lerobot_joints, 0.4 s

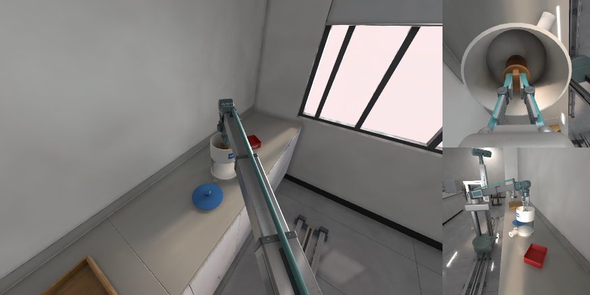R joints -47 100 242 242 0 -100 -116, 680 684 255, 0 0 -100, -29 -96 0, 11. Torso joints 616. Base. Camera 24 222 833, 63 47 -61, 60 -80 0
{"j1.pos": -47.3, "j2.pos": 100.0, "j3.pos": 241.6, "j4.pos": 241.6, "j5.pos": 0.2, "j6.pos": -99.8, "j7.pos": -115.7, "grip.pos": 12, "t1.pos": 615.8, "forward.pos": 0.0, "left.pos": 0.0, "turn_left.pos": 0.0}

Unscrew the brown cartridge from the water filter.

{"j1.pos": -47.5, "j2.pos": 100.0, "j3.pos": 242.2, "j4.pos": 242.2, "j5.pos": -0.4, "j6.pos": -100.0, "j7.pos": -164.3, "grip.pos": 0, "t1.pos": 615.8, "forward.pos": 0.0, "left.pos": 0.0, "turn_left.pos": 0.0}
